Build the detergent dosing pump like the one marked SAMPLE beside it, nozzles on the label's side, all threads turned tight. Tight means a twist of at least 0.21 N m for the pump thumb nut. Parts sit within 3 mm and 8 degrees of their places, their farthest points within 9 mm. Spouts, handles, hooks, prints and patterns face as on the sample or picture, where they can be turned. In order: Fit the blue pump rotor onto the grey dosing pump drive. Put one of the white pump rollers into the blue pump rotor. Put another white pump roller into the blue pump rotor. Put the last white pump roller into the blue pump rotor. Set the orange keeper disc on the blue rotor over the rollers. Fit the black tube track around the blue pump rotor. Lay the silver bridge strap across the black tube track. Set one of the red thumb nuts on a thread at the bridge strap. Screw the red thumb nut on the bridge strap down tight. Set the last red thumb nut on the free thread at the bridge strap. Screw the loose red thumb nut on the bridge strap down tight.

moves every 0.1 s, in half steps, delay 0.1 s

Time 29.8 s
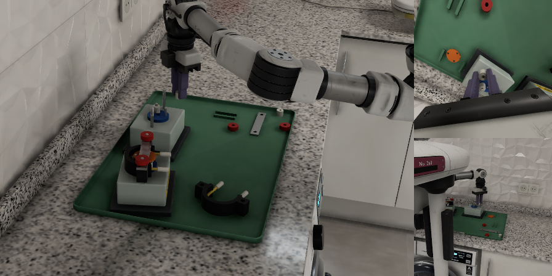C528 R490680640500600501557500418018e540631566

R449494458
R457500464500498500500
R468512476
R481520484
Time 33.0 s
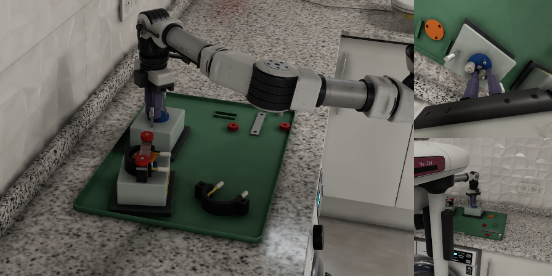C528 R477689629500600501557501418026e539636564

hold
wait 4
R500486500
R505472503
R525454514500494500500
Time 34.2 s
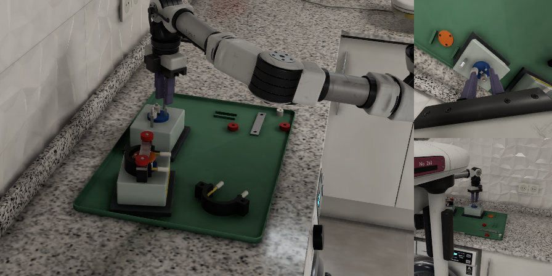C528 R485679634500600501564501423027e541631563

R603502559500474500500
R603508557499474498500e500498506
R603512557501474498500
R601516559501474498500
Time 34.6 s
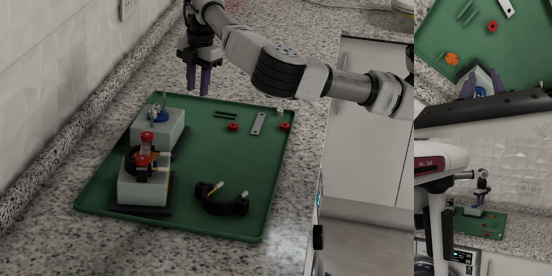C528 R506679646499600500576501435033e541628563

R601514559500474500500
R601516559500474500500
R603518557500474500500
R600520555501474498500
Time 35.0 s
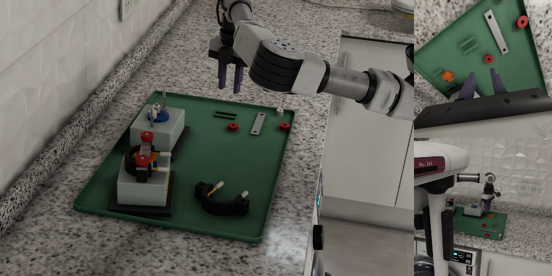C528 R526682658499600500587501450033e541627569

R598524556501474498500
R594528553500476500500
R586532547500478500500
R571534540500482500500
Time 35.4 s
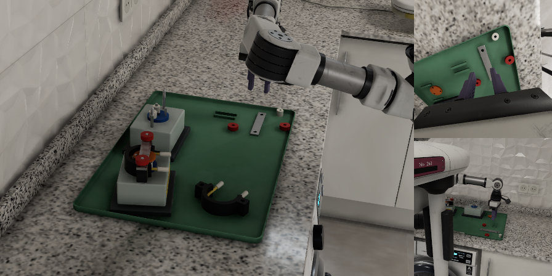C528 R546687669499600500594501466033e540625579

R557538534501484498500
R544548525502488499500
R532554518500492500500
R519550509500496500500
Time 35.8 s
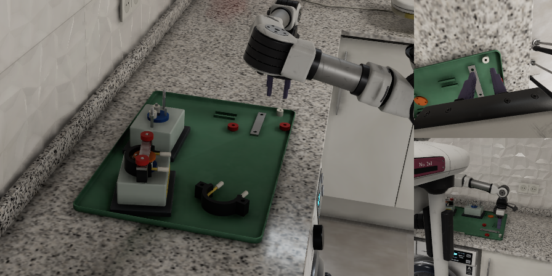C528 R559695676500600501597500478033e539627588

R507538504
R502522499
hold
hold
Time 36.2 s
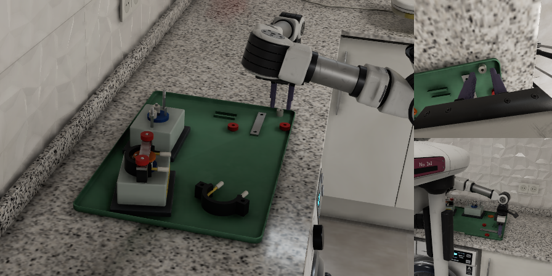C528 R561703677500600501598500479033e538630591

hold
hold
R500510500
R500520500
R500526500
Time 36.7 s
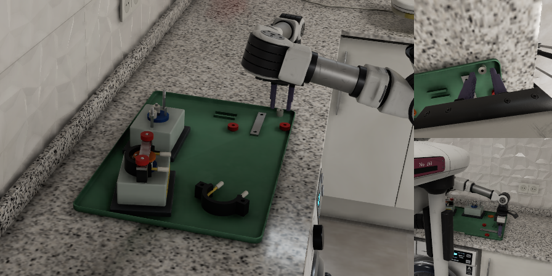C528 R561704677500600501598500479033e538631591

R500524500
R500516500
hold
hold
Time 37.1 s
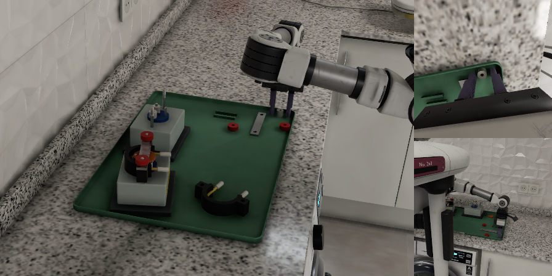C528 R561708677500600501598500479033e538633592

R500500500500500500467
hold
hold
hold
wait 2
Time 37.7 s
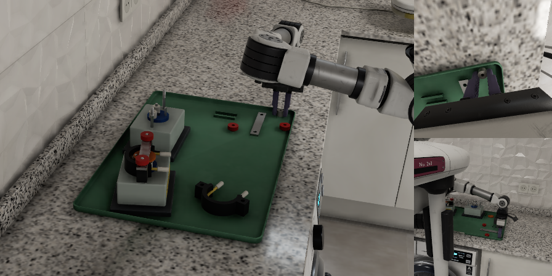C528 R561708677500600501598500479018e538633592

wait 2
R498488499
R490476494500496500500
R468464482500484500500
R445460467500472500500
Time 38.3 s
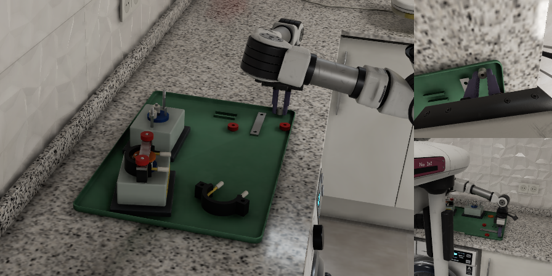C528 R560706677500600501598500480017e538632591

R423460455500462500500
R413462447500456500500
R408464445500454500500
R408464445500454500500
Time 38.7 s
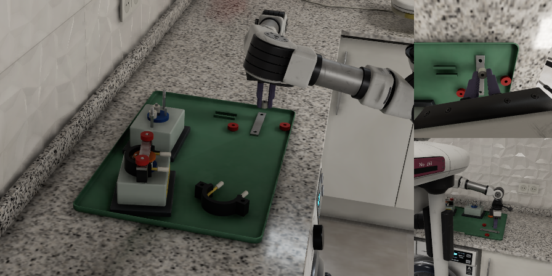C528 R547698669500600501600500504017e539627579

R408466445500454500500
R408468445498454501500
R407470443498454501500
R407470443500452500500
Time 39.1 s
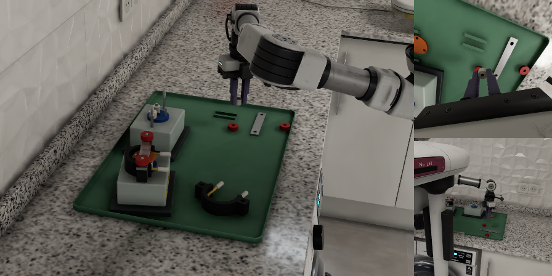C528 R528691657500600501593500536017e541624568

R405470443500452500500
R406470445500454500500
R408472445498454501500
R410474444499454502500
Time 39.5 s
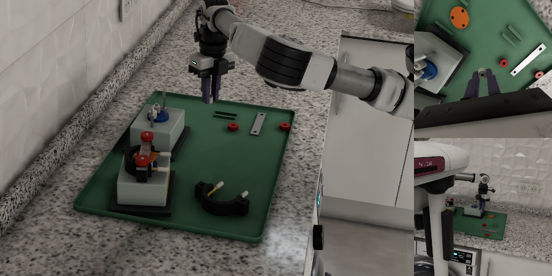C528 R509685646500600501577499564017e543622562

R422478451499460502500
R435484460500468500500
R445490467500472500500
R451494472500476500500
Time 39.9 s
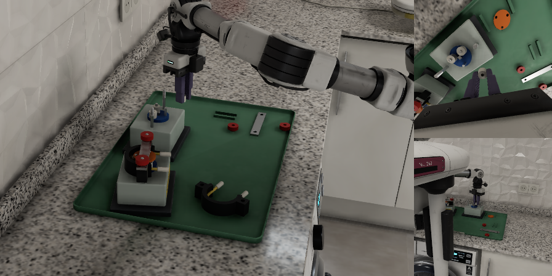C528 R493680636500600500555500583017e544621561

R463502479499482502500
R477508486499488502500
R490508492
R495502497500498500500
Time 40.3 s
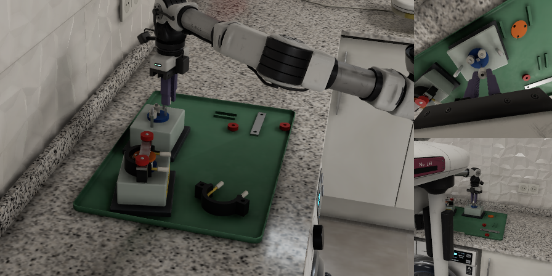C528 R486680631499600500544500590017e544622562

hold
hold
hold
R500502500
R500504500
